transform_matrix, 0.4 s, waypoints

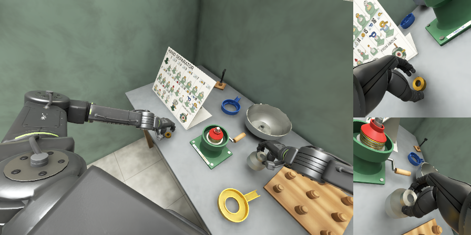R 484 -150 892, 1 0 -100, 92 38 1, 33, tips 13 16 104, 20 63 105, 5 62 105, -8 33 49, -18 33 44. L 461 268 794, 0 0 -100, -95 31 0, 46, tips 12 -10 105, 20 -68 105, 5 -69 105, -8 -34 55, -18 -33 50. Base. Head 28 50. Camera 121 36 1417, 56 30 -77, 47 -88 0
right matrix: -0.381 0.924 0.007 0.484 0.924 0.381 0.004 -0.150 0.001 0.008 -1.000 0.892; gripper: 0.033; thumb: 0.013 0.016 0.104; index: 0.020 0.063 0.105; middle: 0.005 0.062 0.105; ring: -0.008 0.033 0.049; little: -0.018 0.033 0.044
left matrix: -0.313 -0.950 0.003 0.461 -0.950 0.313 -0.002 0.268 0.001 -0.003 -1.000 0.794; gripper: 0.046; thumb: 0.012 -0.010 0.105; index: 0.020 -0.068 0.105; middle: 0.005 -0.069 0.105; ring: -0.008 -0.034 0.055; little: -0.018 -0.033 0.050
base: 0.000 0.000 0.000
head: 0.486 0.880

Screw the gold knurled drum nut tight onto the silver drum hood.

right matrix: -0.383 0.924 -0.003 0.489 0.924 0.383 0.000 -0.091 0.001 -0.003 -1.000 0.984; gripper: 0.018; thumb: 0.013 0.031 0.101; index: 0.019 0.056 0.104; middle: 0.005 0.054 0.103; ring: -0.008 0.034 0.047; little: -0.018 0.034 0.043
left matrix: -0.314 -0.950 0.003 0.461 -0.950 0.314 -0.001 0.268 0.000 -0.003 -1.000 0.794; index: 0.020 -0.069 0.105; little: -0.017 -0.033 0.050
